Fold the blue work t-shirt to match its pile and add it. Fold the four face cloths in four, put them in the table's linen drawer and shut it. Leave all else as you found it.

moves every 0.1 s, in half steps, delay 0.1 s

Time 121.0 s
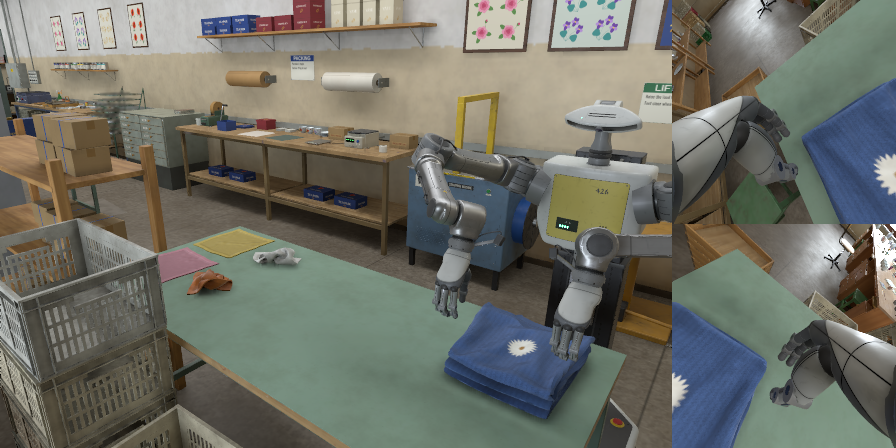C520 R574655521517597519436526427045t514520634i525582635m506582636r489582631e572574613 L624655477517597519564474573045t514480634i524419635m506418635r489418631e722598481

R501454502e500464494 L501456502e493460501
R500458500e500464494 L501458502e493462501
R501460502e501464492 L501460502e493462501
R503472503e501472492 L501470502e493470501
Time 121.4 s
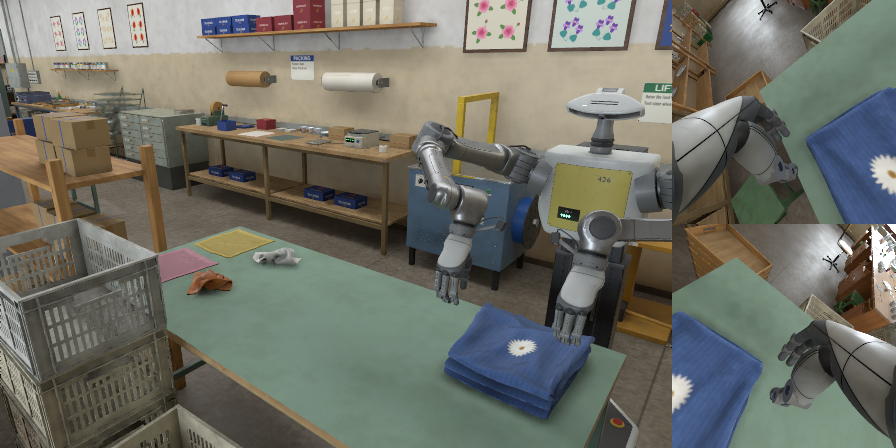C520 R573646521517597519436526427045t514520634i525582635m506582636r489582631e572565613 L624646477517597519564474573045t514480634i524419635m506418635r489418631e722588481

R503486503
hold
hold
hold
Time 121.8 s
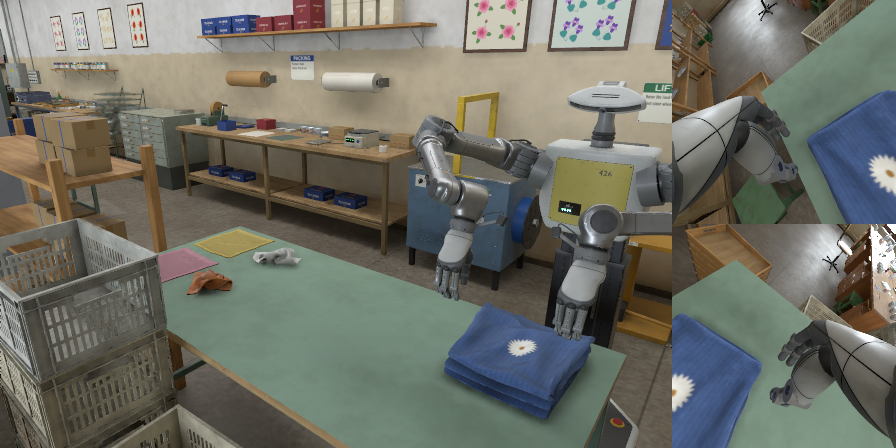C520 R574644521517597519436526427045t514520634i525582635m506582636r489582631e572561613 L624644477517597519564474573045t514480634i524419635m506418635r489418631e722584481

hold
R504498510t500498500i500502500m500502500r500502500 L510496505t500503500i500497500m500497500r500497500
R506500519498500501500t499495500i500506500m500506500r500506500 L516498510498500501500t499506500i500493500m500494500r500493500
R509502532497500503500t499491500i500509500m500509500r500509500 L529502515497500503500t498509500i500491500m500491500r500490500
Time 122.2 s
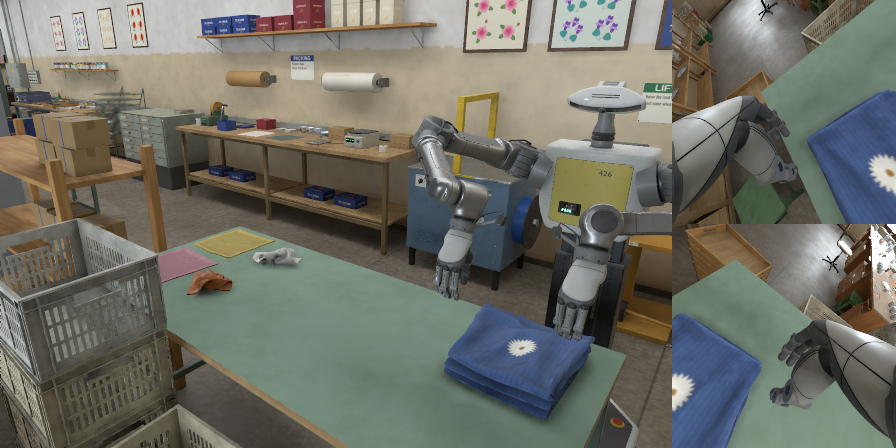C520 R574644522517597519436526427047t513519634i525583635m506583636r489583631e572560613 L625644477517597519564474573048t513481634i524417635m506417635r489417631e723584480

R514504544495498504500t498490500i500510500m500510500r500510500 L541506520495500504500t498510500i500491500m500491500r500491500
R518510561494498505500 L558512527495500504500r500494500
R522516574494500505500i500503500 L569516533494500505500
R524522582494500505500 L575524538495500507500t500501500
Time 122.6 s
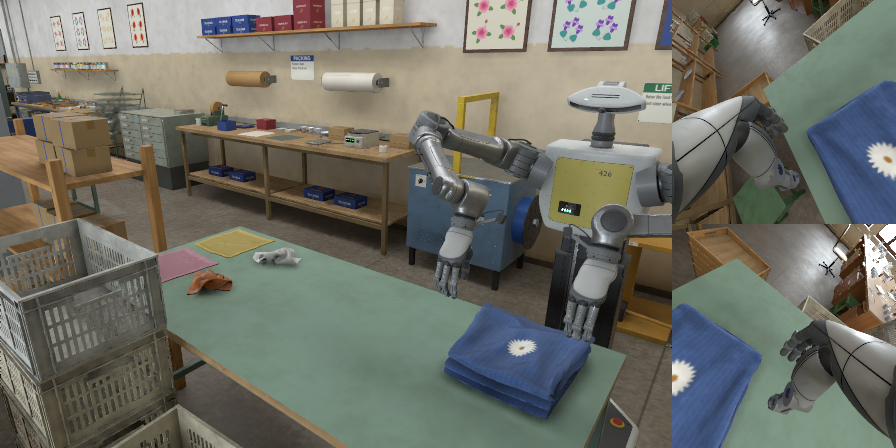C520 R576646532513598516436521426068t512509634i525593635m506593636r489594631e570558621 L634646481514598516564479574068t512492634i524407635m506407635r489406631e731585479

R527528586494500505500 L578528541495500507500e568514496
R528534584494500505500e490494546 L576534542494500505500
R527538580494500505500 L571538545492502507500
R529540576492500507500 L565542544494502505500
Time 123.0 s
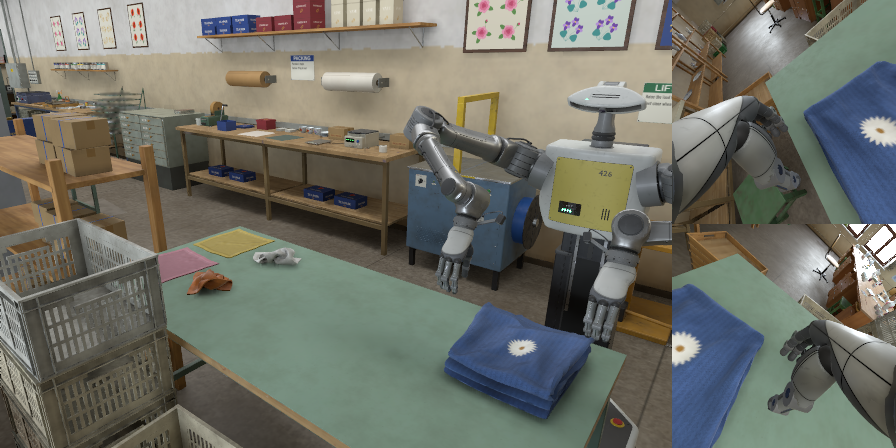C520 R581652548509599510435514425069t512508634i525594635m506594636r489594631e568556633 L649652489509599511565486575069t512492634i524407635m506407635r489406631e746588478

R532546573492500507500 L561546545494500505500
R533546572495504507500 L558546548494496505500
R535552570495506507500 L557552554494494505500
R538560571494510508500 L556560555492490507500
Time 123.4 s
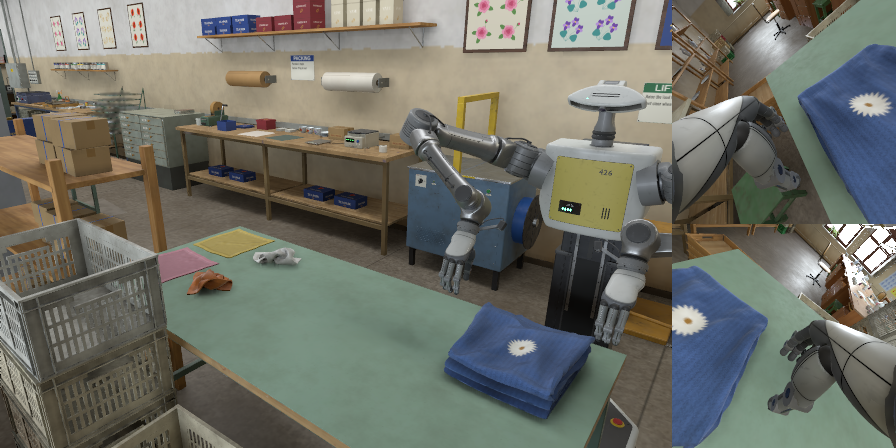C520 R587662563505600505433507426069t512508634i525594635m506594636r489594631e565558640 L661661499504600506565493576069t512492634i524407635m506407635r489406631e756595479

R536566566494514508500 L552568553492486507500
R532570552494514505500e489562475 L541572544493486504500e502572511
R524574537497512503500 L530576532496488501500e498566513
R513576521 L516576515e498556513
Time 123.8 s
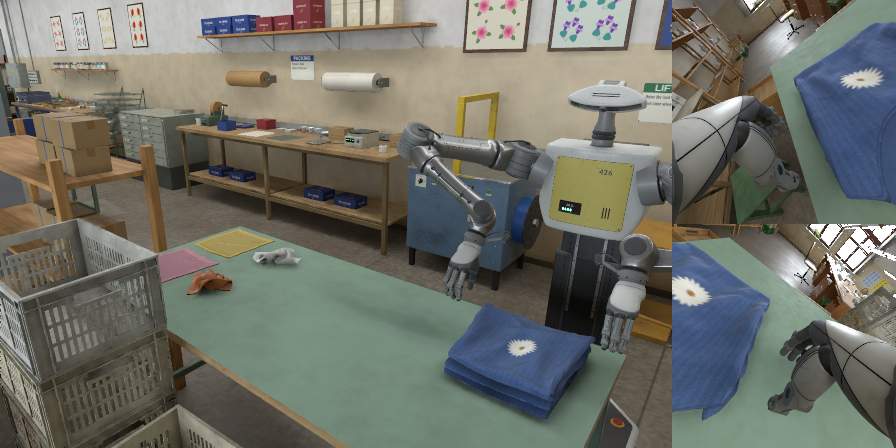C520 R593673574501600500428501431069t512508634i525594635m506594636r489594631e562569640 L669673507500600501559499581069t512492634i524407635m506407635r489406631e760610481

R505572509 L507572508500498500500e501548513
R501562502 L501562502e499538511
R501548502498500501500 L501550502e499528508
R501534502 L501534502
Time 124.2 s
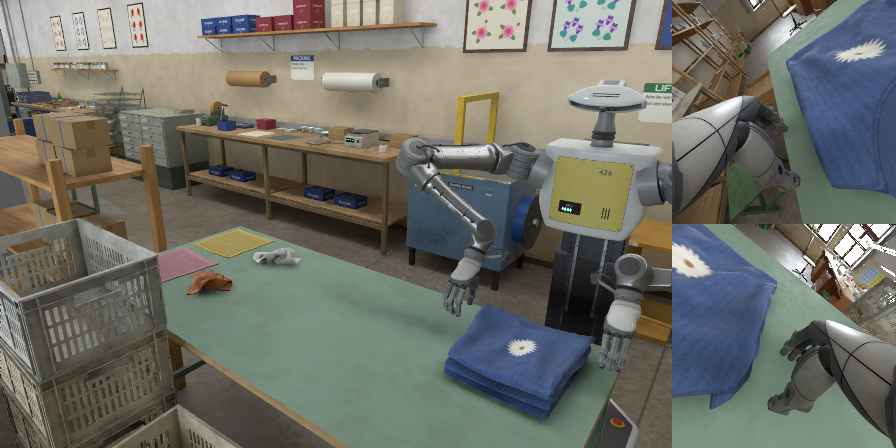C520 R595690576500600500426501433069t512508634i525594635m506594636r489594631e561581635 L671690509500600500556500583069t512492634i524407635m506407635r489406631e760620484

R501520502 L501520502
R501510502 L501508502
L501502502
hold
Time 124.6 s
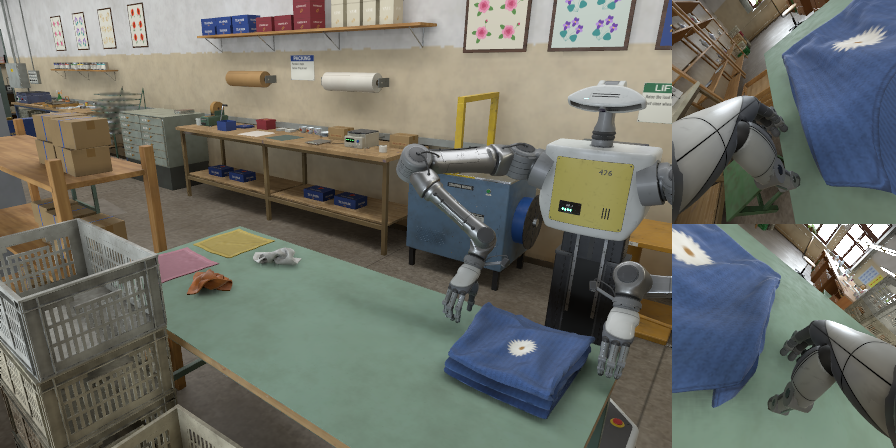C520 R595694576500600500426500433069t512508634i525594636m506594636r489594631e561586633 L671694509500600500557500582069t512492634i524407635m506407635r489406631e760623485

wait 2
R503500500 L500498503
R506502498 L497496505
R507504496 L494496508
R509504495 L492496509
R509504495 L492496509
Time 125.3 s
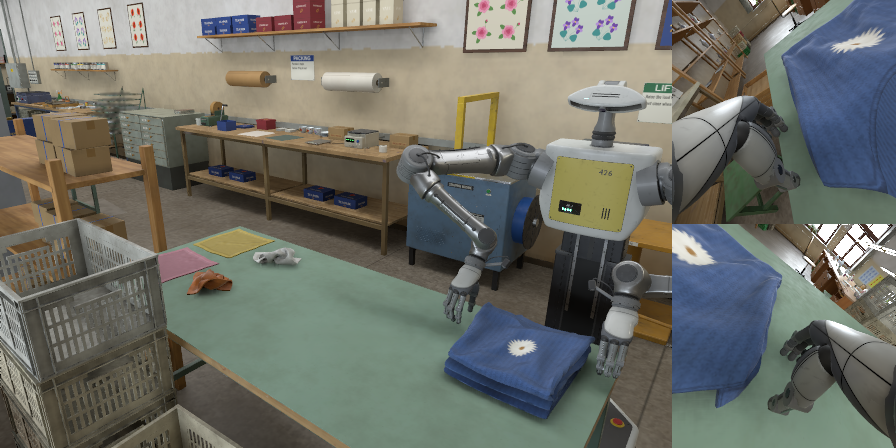C520 R595694576500600500426500433069t512508634i525594635m506594636r489594631e562587632 L671693510500600500556500583069t512492634i524407635m506407635r489406631e759624485

R509504495 L494496508
R509504495500502500500 L494496508
R510504494 L492494507
R510502494 L492494507
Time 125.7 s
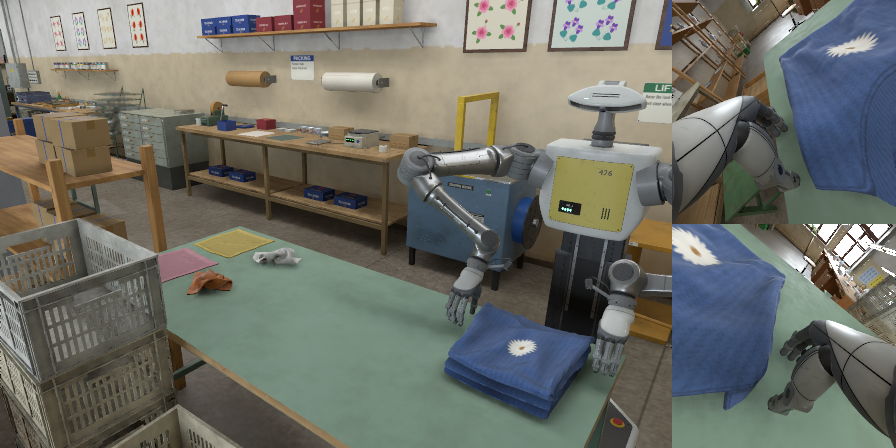C520 R597696574500600500426500433069t512508634i525594635m506594636r489594631e562589630 L669693511500600500556500583069t512492634i524407635m506407635r489406631e757625485

R510500494 L494496508
R510500494 L494498508
R510500494 L495496507
R509498492 L497496505
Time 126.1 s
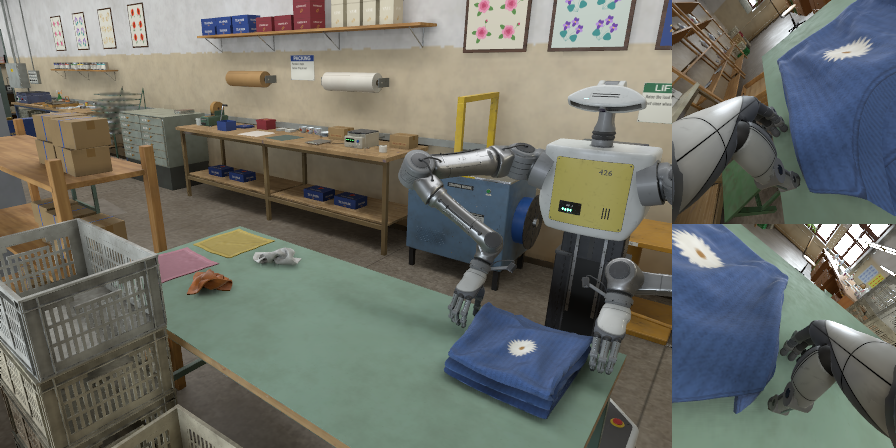C520 R599696572500600500425500434069t512508634i525594635m506594636r489594631e563590627 L667692512500600500557500582069t512492634i524407635m506407635r489406631e755626485

R510498494 L495496507
R510498494 L495498507
R510498494 L495498507
R510498494 L495498507
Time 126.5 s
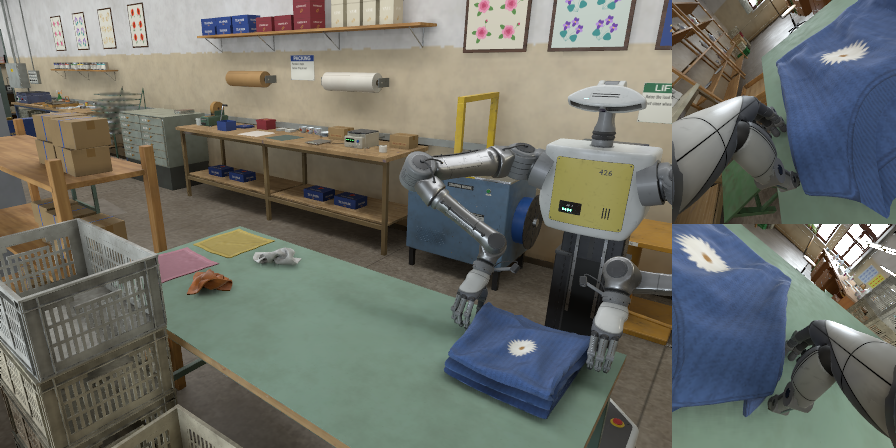C520 R601696571500600500425500434069t512508634i525594635m506594636r489594631e563591625 L666692513500600500556500583069t512492634i524407635m506407635r489406631e753626485

R510496494 L497496505
R510496494 L497498505
R510496494 L497498505
R510496494 L497498505
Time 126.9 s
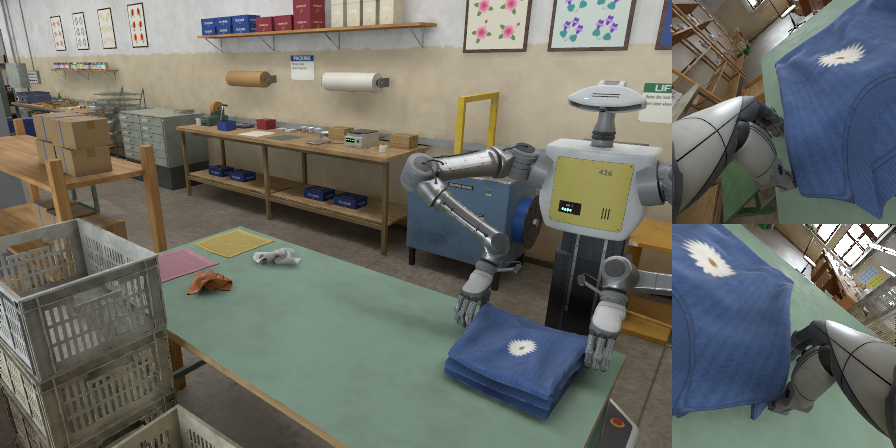C520 R603696569500600500425500434069t512508634i525594635m506594636r489594631e564592623 L665692514500600500557500582069t512492634i524407635m506407635r489406631e752627485

R510494494
R510494494 L498498504
R509494495 L498498504
R509494495 L498498504
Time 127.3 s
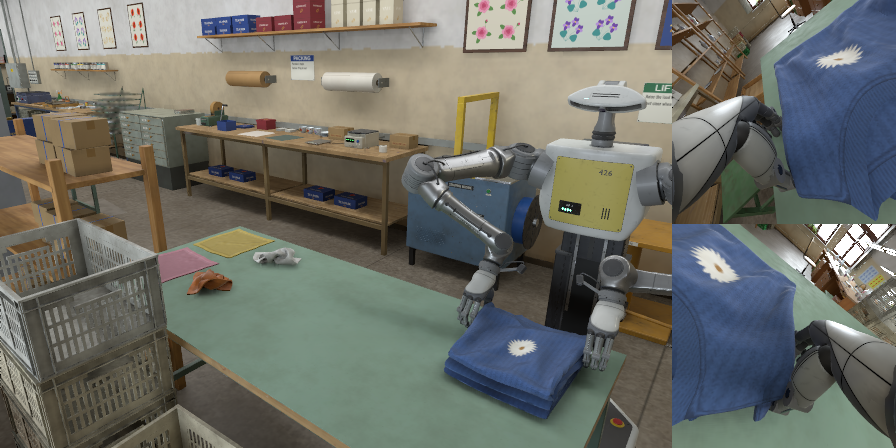C520 R604695568500600500425500434069t512508634i525594635m506594636r489594631e565592621 L664692515500600500556500583069t512492634i524407635m506407635r489406631e751627485

R506494495 L498498504
R506496498
hold
Rt500501499
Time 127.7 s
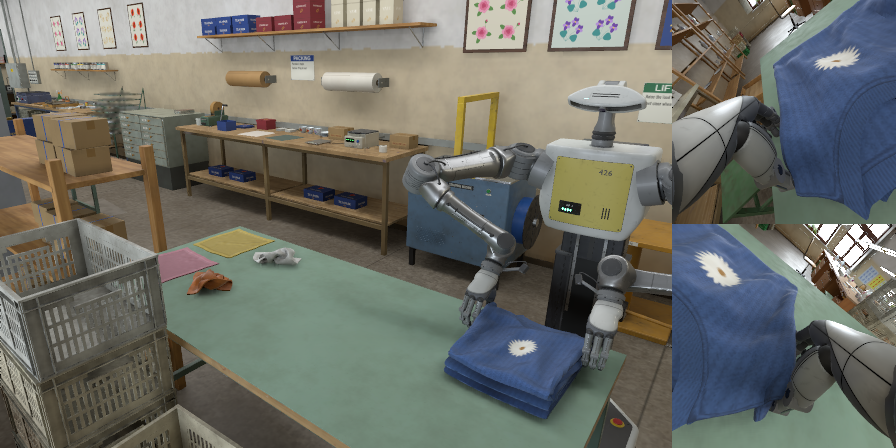C520 R605694566500600500425500434070t512508634i525594635m506594636r489594631e565592619 L664692515500600500556500583069t512492634i524407635m506407635r489406631e750628485

hold
hold
hold
hold
hold
hold
hold
Rt500500501
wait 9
R497498505i500498500m500498500r500498500 L506498498500498500500t500498500i500502500m500502500r500502500e500492497
R491498511t501504500i500495500m500494500r500495500 L512498492t501495500i500505500m500505500r500505500
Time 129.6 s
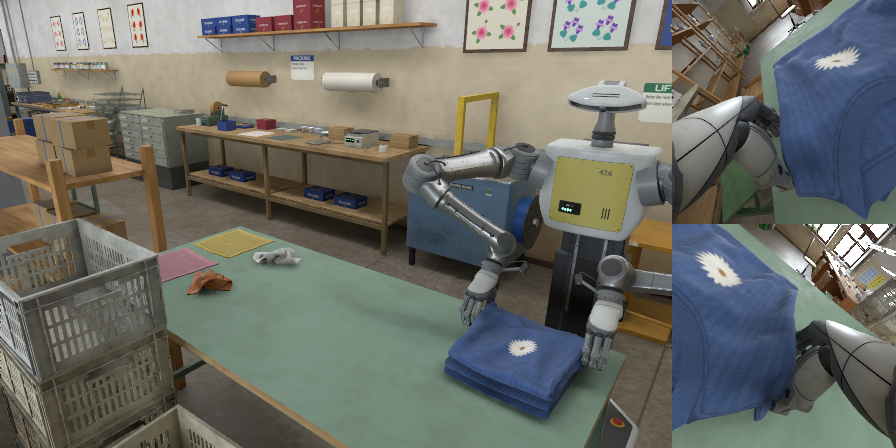C520 R606694566500600500425500434070t512508634i525594635m506594636r489594631e565592619 L664692515500600500556500583069t512492634i524407635m506407635r489406631e750628485

R480498520t501507500 L521496484t501492500
R471496528501500502500t501509500i500495500m500495500r500495500 L528494478t501496500i500505500m500505500r500505500
R464490531t501503500i500495500m500495500r500495500 L532490475t501496500i500505500m500505500r500505500
R462482530500498500500t501503500i500495500r500495500 L527482476t500501500i501500500m500501500r500505500
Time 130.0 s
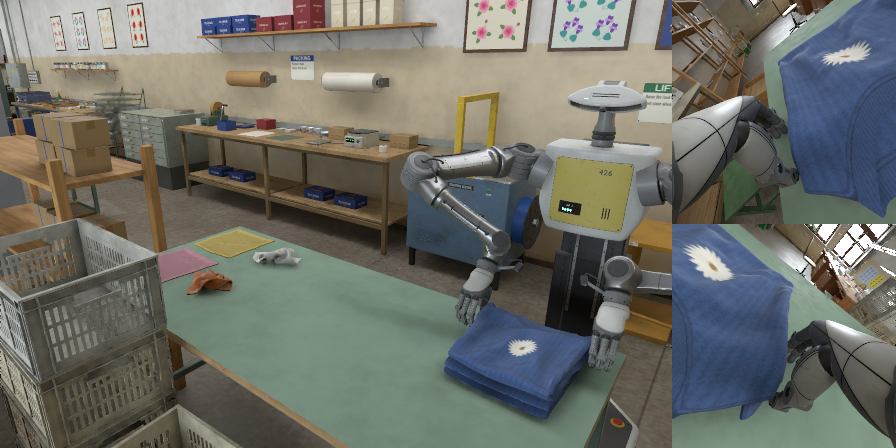C520 R602694570500600500425500434057t513514634i525588636m506588636r489589631e564590624 L668691512500600500556500583058t513486634i524412635m506412635r489411631e755625485

R460464524500496500500t500505499m500498499r500495500 L516464476499504498500t501488499i500506500m500502500r500505500e522456489
R459448514500494500500t501518497i499491498m500495498r500498500 L505448475499506498500t500499500i500501500r500501500e514444485
R460436506500494500500t500501500i500499500m500499500r500501500 L495440476500506500500t500499500i500501500m500501500e511442485
R462434502502494499500t499495501r500501500 L490438477500506500500i500499500m500501500
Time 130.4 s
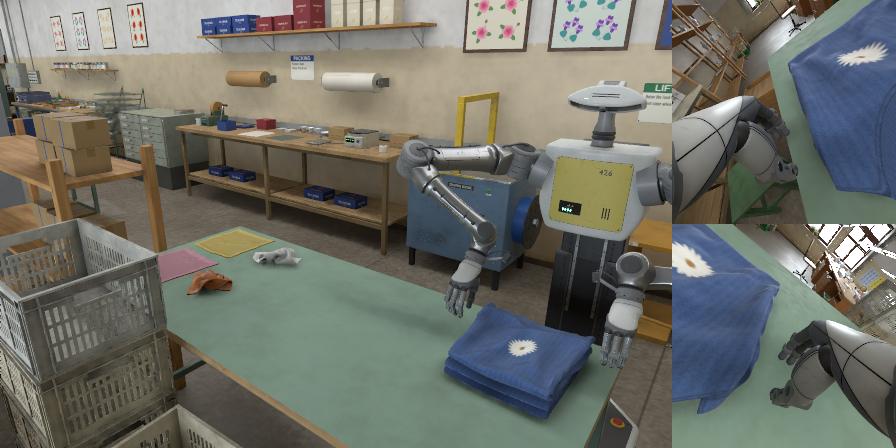C520 R594688574500600500427500432043t514523633i525581635m506583635r489583631e561581635 L671685507500600500558500582047t514479634i525417635m506415635r489417631e761617483

R463438497502494499500i501504501m500502501e507436539 L485440476500506500500
R462442493500494500500i500502500e509442535 L482446476500506500500
R458446489500494500500e509450532 L478452474500506500500
R457448484500494500500 L475454471500506500500
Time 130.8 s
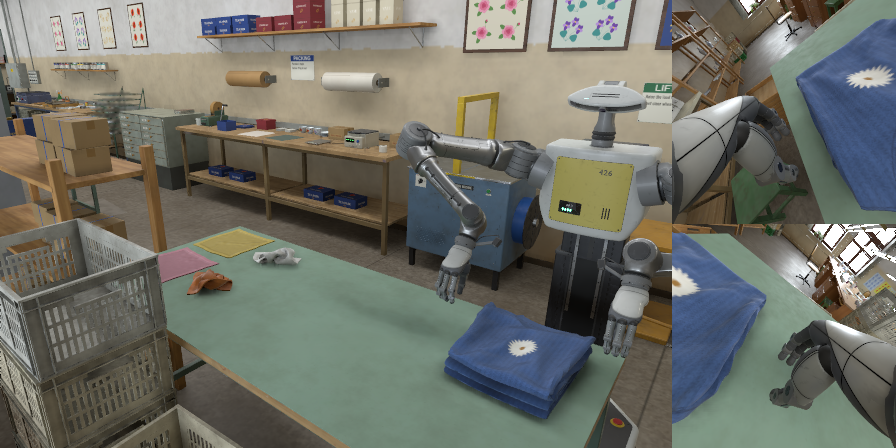C520 R586675574500600501430500428049t513518634i525583635m506583635r489584631e562568644 L668673502500600500561500579050t513482634i525416635m506416635r489416631e762607481

R457450481500496500500 L471454467498506501500
R459450477500496500500 L471456467
R465456478500496500500 L474462470500504500500
R472466480 L478470474
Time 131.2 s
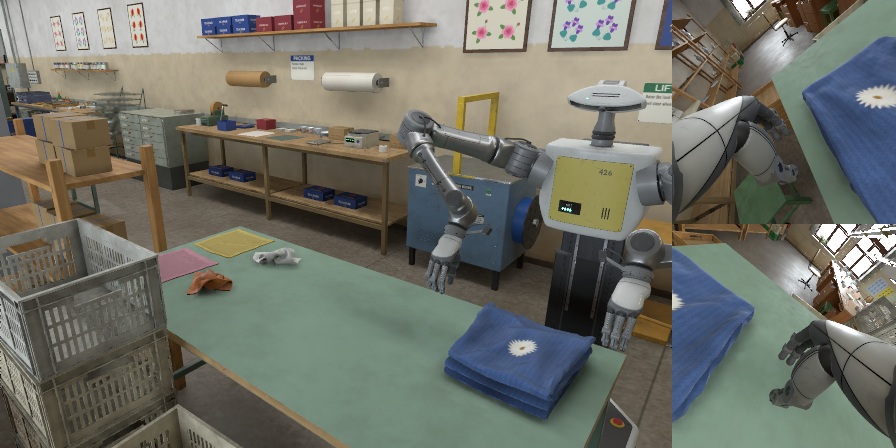C520 R577665570500600501433501426049t513518634i525584635m506584635r489584631e564560650 L662664495500600500564500577050t513482634i525416635m506416635r489416631e760599479

R480478486498498501500 L484480482
R488486492 L491488489498502501500
R496492498 L497494497
R500496500500500500500
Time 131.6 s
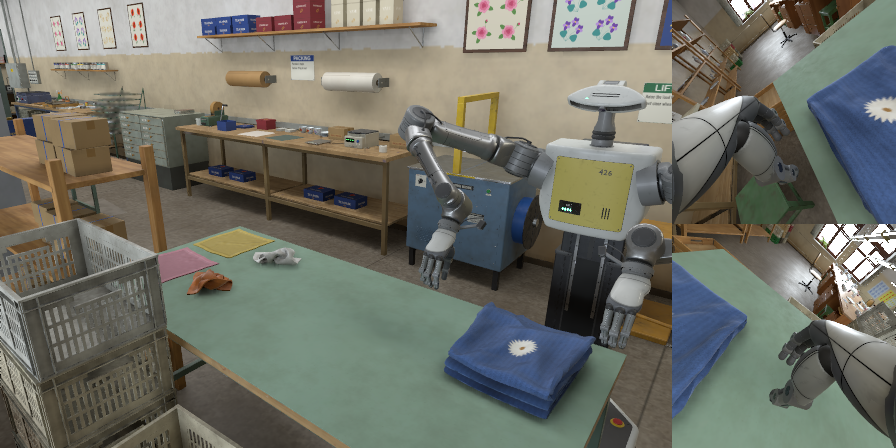C520 R572660566500600500434500425050t513518634i525584635m506584635r489584631e565557651 L658660491501600500565499576050t513482634i525416635m506416635r489416631e759596479

hold
hold
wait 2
B500499500
B500496500
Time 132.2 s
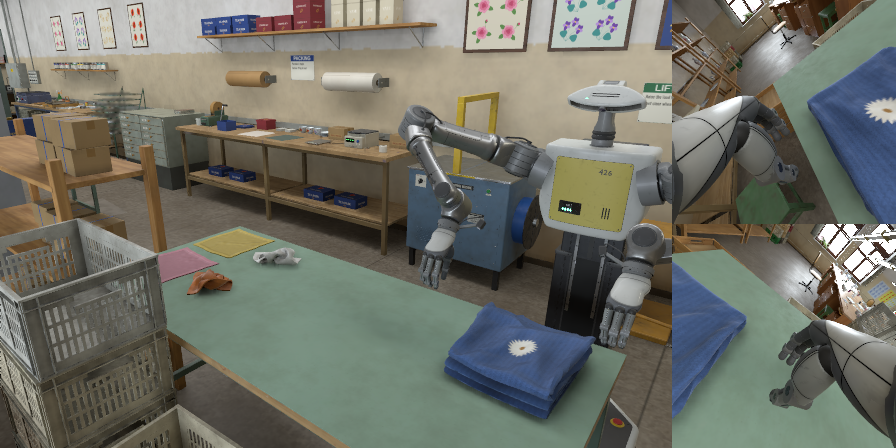C520 R572660566500600501434500425050t513518634i525584635m506584635r489584631e565557651 L658660491500600500566500575050t513482634i525416635m506416635r489416631e759596479

B500491500
B500486500
B500480500
B500475500
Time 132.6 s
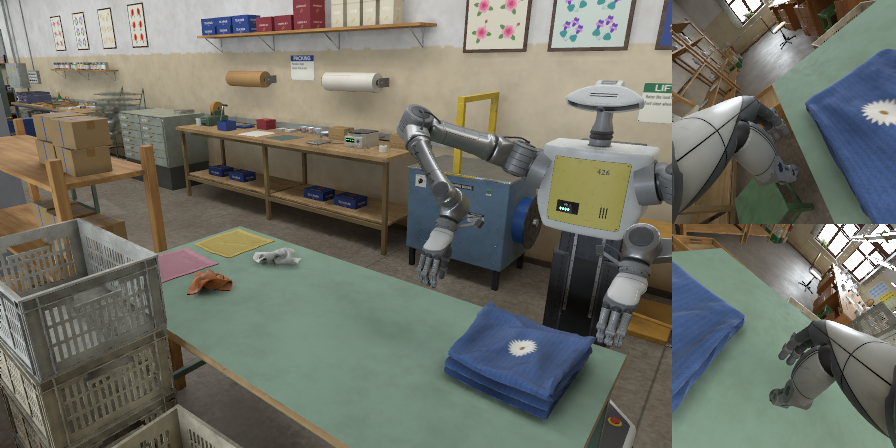C520 R570660567500600501434500425050t513518634i525584635m506584635r489584631e563557653 L657660492500600500566500575050t513482634i525416635m506416635r489416631e756596481

B500470500
B500466500
B501462500
B501457500
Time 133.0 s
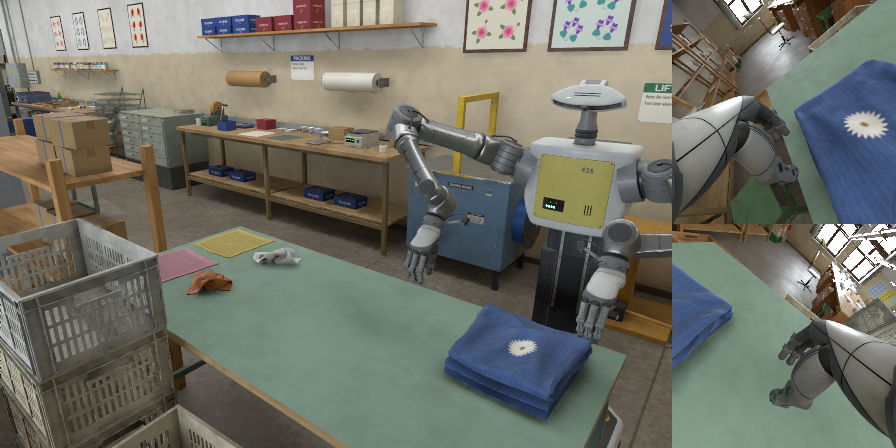C520 R561660575500600501434500425050t513518634i525584635m506584635r489584631e554557661 L647660500500600500566500575050t513482634i525416635m506416635r489416631e748596489

B500453500
B500449500
B500445500
B501441500
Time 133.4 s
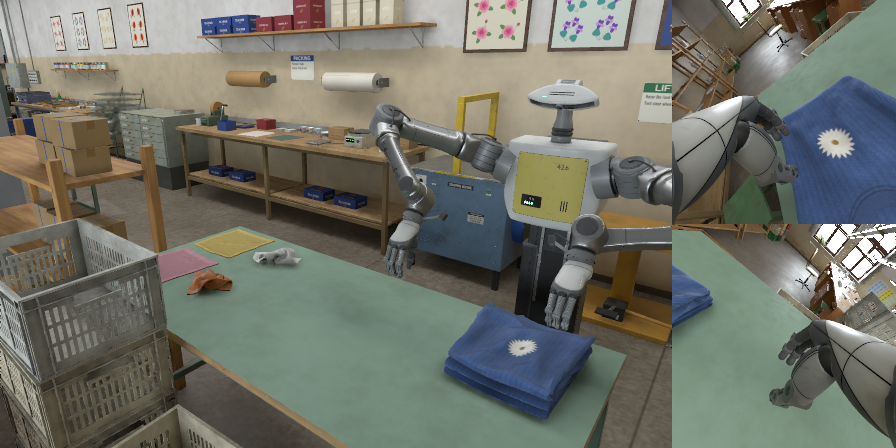C520 R546660588500600501434500425050t513518634i525584635m506584635r489584631e540557673 L633660512500600500566500575050t513482634i525416635m506416635r489416631e733596501

B500438500
B501435500
B500432500
B501429501
